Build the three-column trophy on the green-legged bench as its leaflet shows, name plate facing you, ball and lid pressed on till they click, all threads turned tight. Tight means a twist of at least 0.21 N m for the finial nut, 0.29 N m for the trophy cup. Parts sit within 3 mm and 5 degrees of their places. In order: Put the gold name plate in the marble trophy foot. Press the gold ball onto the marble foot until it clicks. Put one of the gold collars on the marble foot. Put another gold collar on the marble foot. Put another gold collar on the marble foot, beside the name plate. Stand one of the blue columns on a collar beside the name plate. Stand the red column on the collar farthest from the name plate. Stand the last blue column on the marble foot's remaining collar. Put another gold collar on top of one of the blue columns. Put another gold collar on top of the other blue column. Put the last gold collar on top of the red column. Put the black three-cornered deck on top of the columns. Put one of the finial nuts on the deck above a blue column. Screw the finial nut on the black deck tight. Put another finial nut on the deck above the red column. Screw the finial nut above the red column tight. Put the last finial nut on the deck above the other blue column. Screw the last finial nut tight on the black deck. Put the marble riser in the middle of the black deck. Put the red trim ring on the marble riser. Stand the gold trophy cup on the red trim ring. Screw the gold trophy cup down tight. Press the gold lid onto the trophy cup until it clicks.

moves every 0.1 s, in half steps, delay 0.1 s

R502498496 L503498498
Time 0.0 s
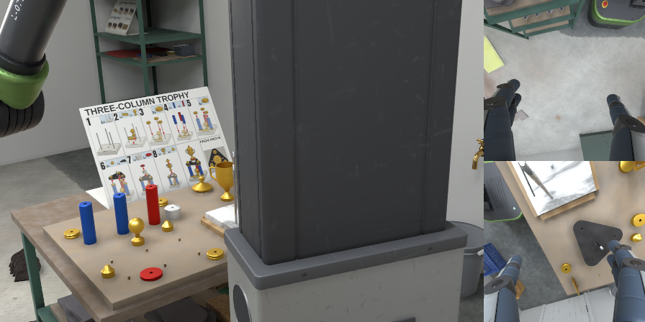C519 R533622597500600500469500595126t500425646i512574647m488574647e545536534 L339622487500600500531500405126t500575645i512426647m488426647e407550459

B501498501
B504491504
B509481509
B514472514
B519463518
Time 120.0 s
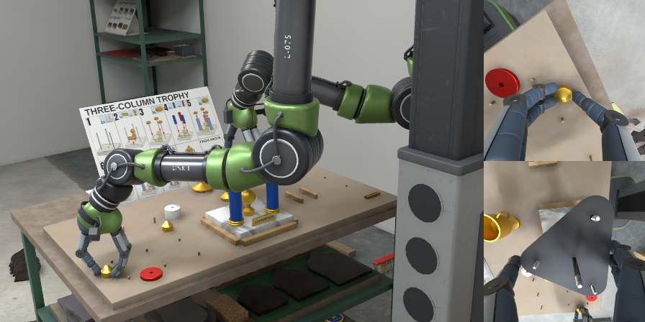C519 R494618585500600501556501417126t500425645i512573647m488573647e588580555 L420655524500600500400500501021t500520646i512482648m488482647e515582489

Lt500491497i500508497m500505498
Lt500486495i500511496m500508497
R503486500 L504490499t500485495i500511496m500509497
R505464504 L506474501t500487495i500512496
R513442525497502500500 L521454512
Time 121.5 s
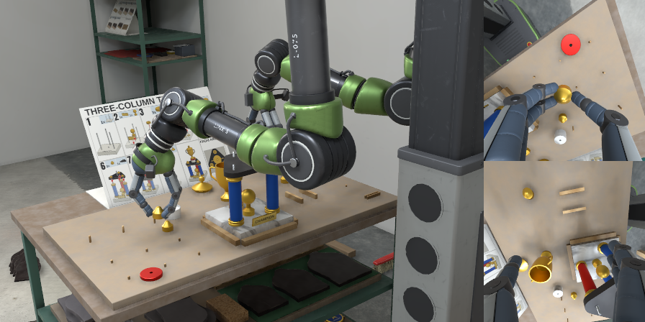C519 R508619622501600497549497413126t500425645i512574647m488574647e589580564 L449629543499600500400499504019t500518645i512482647m488483647e526581479

R556592612504508502500 L607422571500504497500
R553592612504508502500 L606422572502504499500
R553590607504508502500 L609424572502504499500
R547586592504506502500 L610432574500504497500t500488496m500510496
R535576569504506502500 L611442573499504498500
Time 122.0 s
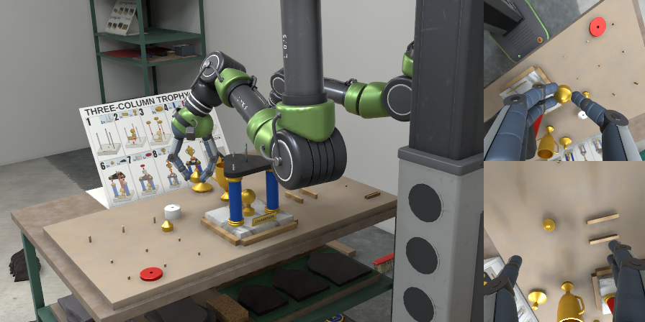C519 R520639646500600498544498410126t500425645i512574647m488574647e589578571 L472612558499600500400499507019t500518645i512482647m488483647e520582481

R522558541 L597464563499504498500
R511534519 L575494550
L547514531
L525516514
hold
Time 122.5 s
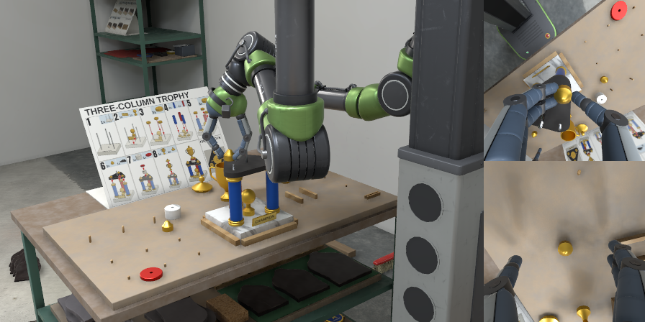C519 R524648653500600499542500409126t500425645i512574647m488574647e588578574 L487608568499600500400499509019t500518645i512482647m488483646e518582487

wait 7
R499498498 L500498497
hold
hold
hold
hold
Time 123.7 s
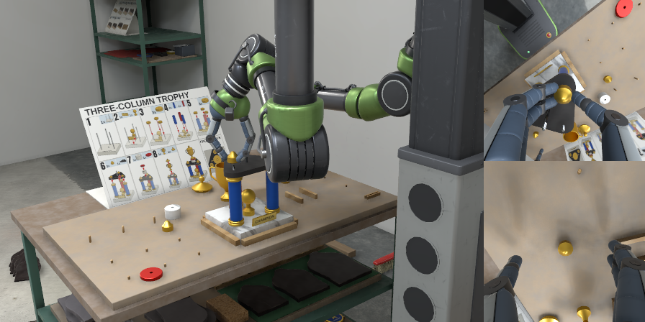C519 R523648653500600500542500409126t500425645i512574647m488574647e588578574 L488609569500600500400500509019t500518645i512482647m488483646e518582487

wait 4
L500500497
L500502497498500497500
L500504497494500495500
L500508497494500495500
L502510499495500496500
L502514499
L502514499
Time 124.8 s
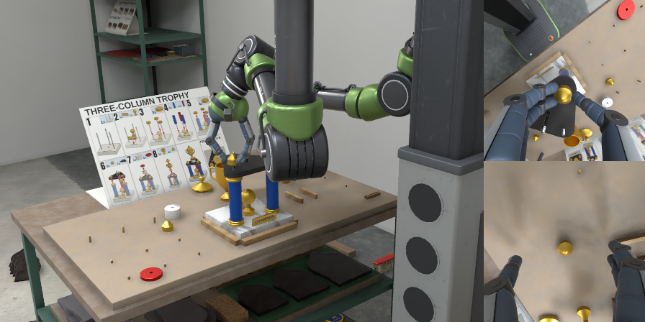C519 R523648653500600500542500409126t500425645i512574647m488574647e588578574 L488611569502600496400503509019t500518645i512482647m488483646e517582488

L500514497
L500514497
L500510497
hold
hold
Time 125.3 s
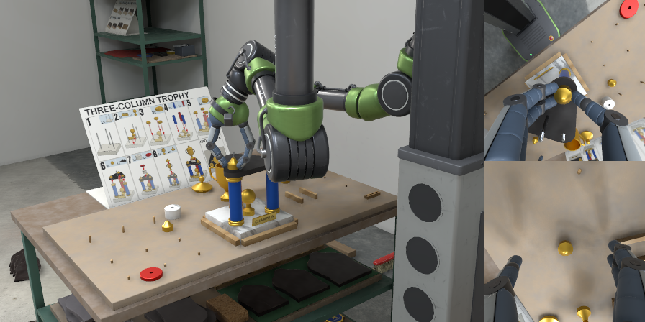C519 R523648653500600500542500409126t500425645i512574647m488574647e588578574 L488613569502600496400503509019t500518645i512482647m488483646e518582488

L500502497t500491497i500511496m500508497
Lt500496499i500504499m500503499
Lt500501500i500499500m500499500
Lt500502500i500498500m500498500
Lt500503500i500497500m500497500
Lt500504500i500496500m500496500
Lt500507500i500493500m500493500
Lt500505500m500495500
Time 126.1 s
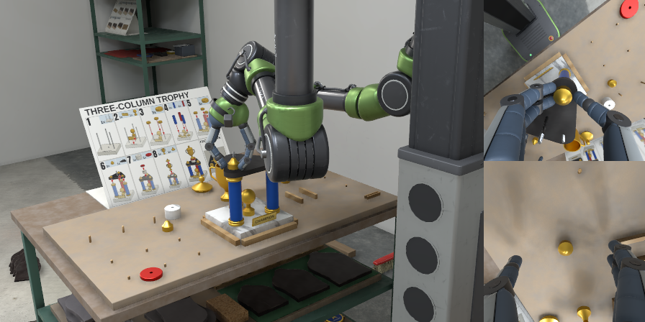C519 R523648653500600500542500409126t500425645i512574647m488574647e588578574 L488614569502600496400503509030t500524645i512477647m488477646e518582487

Li500497499
Lt500501500
L503498500
L524494517503500498500
L549488534506500495500
L573488526506500495500
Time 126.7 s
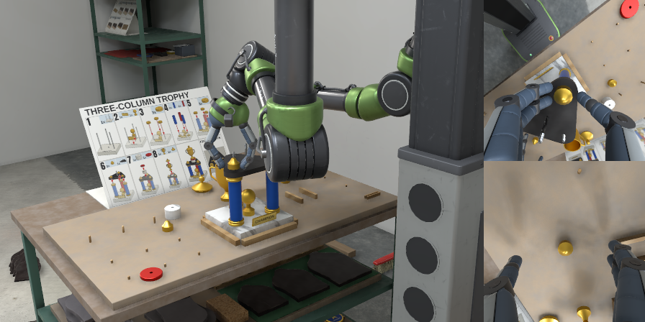C519 R523648653500600500542500409126t500425645i512574647m488574647e588578574 L489614569503600497400503509036t500527645i512474646m488474646e517582488

L583490502
L565496463
L537498434500498497500
L487500431t500498500
L450500447
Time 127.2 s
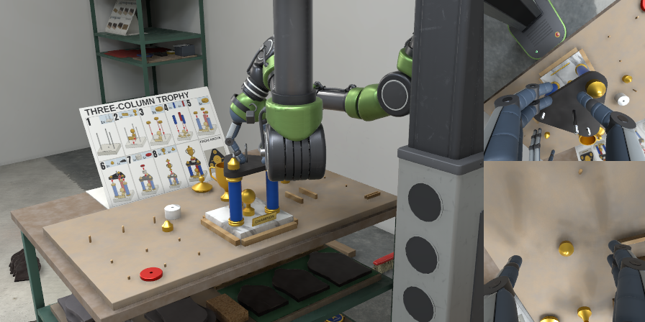C519 R523648653500600500542500409126t500425645i512574647m488574647e588578573 L501612569504600499401504509036t500527645i512474646m488474646e517582485

L431500490
L436500531t500502500
L470500561
L509500575501500502500t500507501
L551502554t500503501
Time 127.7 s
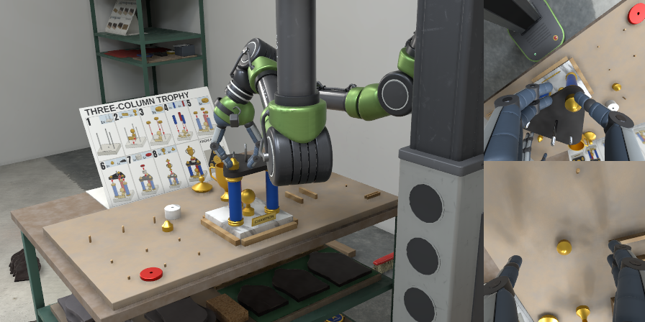C519 R523648652500600500542500409126t500425645i512574647m488574647e588578574 L491612566505600499400506507035t500526645i512474646m488474646e518582485

L578502516
L568500468500500500500t500496500
L538498433t500495499
L490500428
L449500446t500498500
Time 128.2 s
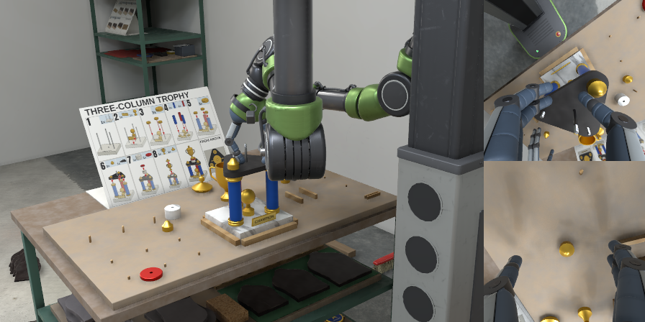C519 R524648653499600499542500409126t500425645i512574647m488574647e588578573 L501612570505600499400505508037t500529646i512474646m488474646e517582486

L430500491500498500500t500499500
L435500532500498500500
L472500560t500501500
L514500571
L554500547
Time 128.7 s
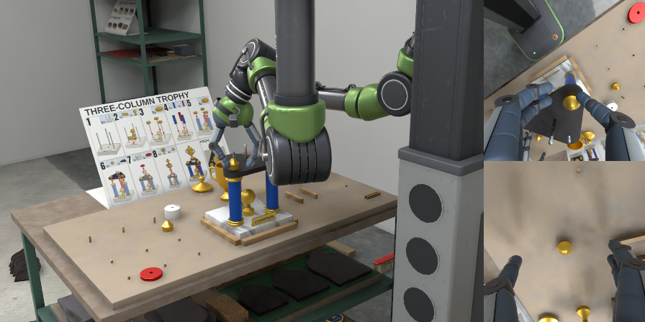C519 R523648653500600500542500409126t500425645i512574647m488574647e588578574 L491612566505600499400505506037t500528645i512474646m488474646e518582485

L578498513
L570498467500500500500
L542498435500498500500t500494499
L493500429
L451500446
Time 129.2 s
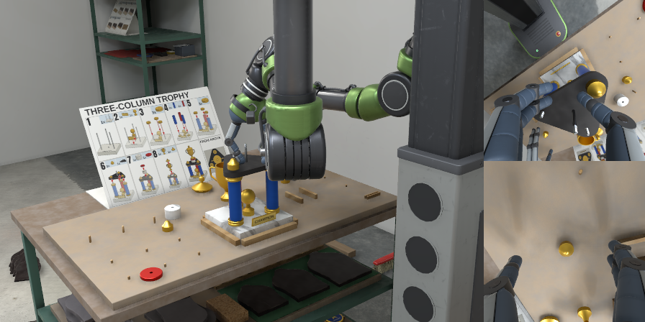C519 R524648653500600500542500409126t500425645i512574647m488574647e588578573 L501612569505600500400505507036t500527645i512474646m488474646e517582486

L431500490t500501500
L436500531
L472500560
L511500571t500503501
L552500549500500500500
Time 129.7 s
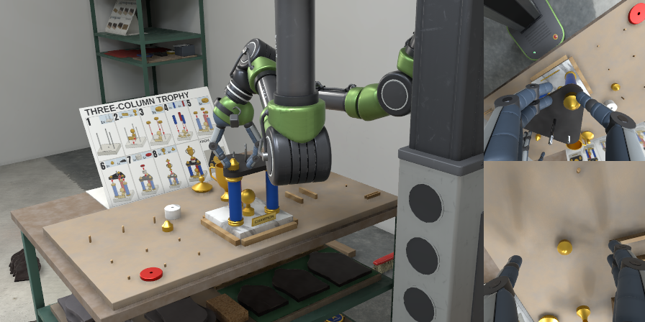C519 R523648652500600500542500409126t500425645i512574647m488574647e588578574 L491612566505600500400505505037t500528645i512474646m488474646e518582485

L578500513t500497500
L570500467
L542500435t500495499
L493500429500498500500t500496499
L451500446
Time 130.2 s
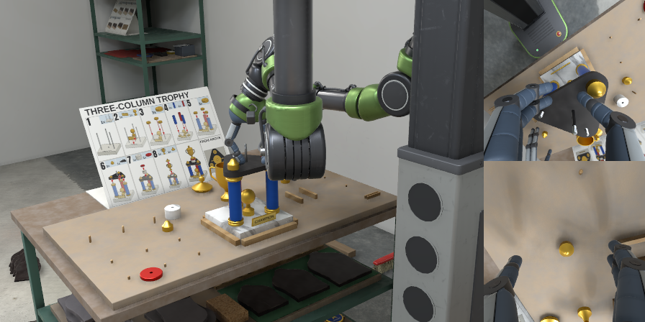C519 R524648653499600500542500409126t500425645i512574647m488574647e588578573 L501612570505600499400505506036t500527646i512474646m488474646e517582486

L433500489t500500501
L435500530t500501500
L472500560
L511498571t500503500
L553500550501500502500
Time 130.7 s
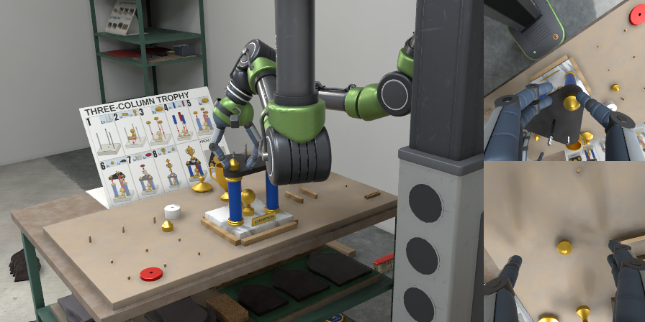C519 R523648652500600500542500409126t500425645i512574647m488574647e588578574 L491613566505600499400505504037t500528645i512474646m488474646e518582485

L578498513
L569498470t500495500
L542498435
L494500430499498498500t500496500
L453500445t500499500
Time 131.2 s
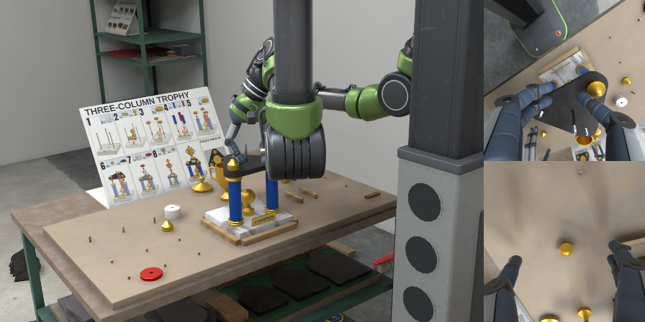C519 R524648653499600500542500409126t500425645i512574647m488574647e588578573 L501612570504600500400504504036t500527646i512474646m488474646e517582486

L433500489t500501500
L435500530t500501500
L470500558
L510500572t500503500
L553500550501500502500
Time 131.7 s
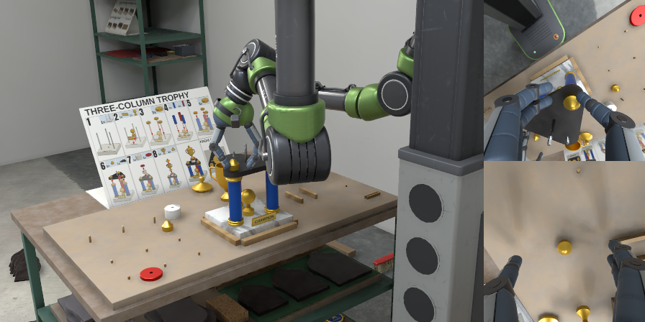C519 R523648652500600500542500409126t500425645i512574647m488574647e588578574 L491613567505600499400505503037t500528646i512474646m488474646e518582486

L578498516t500497499
L569498470t500495499
L542498435t500494499
L496500429
L453500445t500499500
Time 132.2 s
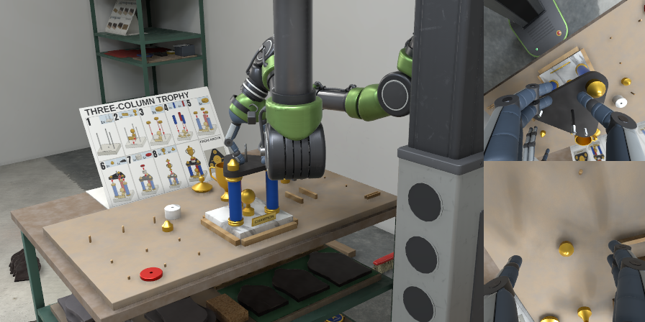C519 R524648653499600500542500409126t500425645i512574647m488574647e588578573 L501613570504600500400504503036t500527645i512474646m488474646e517582487

L432500487499498498500t500501500
L435500530
L470500558500498500500t500502501
L510500572t500503501
L551500550
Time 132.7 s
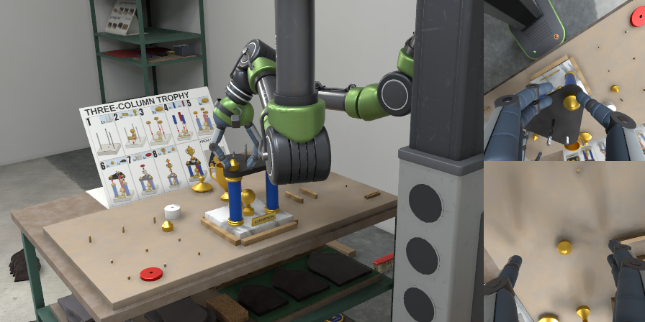C519 R523648652500600500542500409126t500425645i512574647m488574647e588578574 L491613567505600499400505502037t500528645i512474646m488474646e518582486

L578500516t500497500
L569498470t500495499
L543498437500498500500t500495499
L496498429t500496499
L456500446
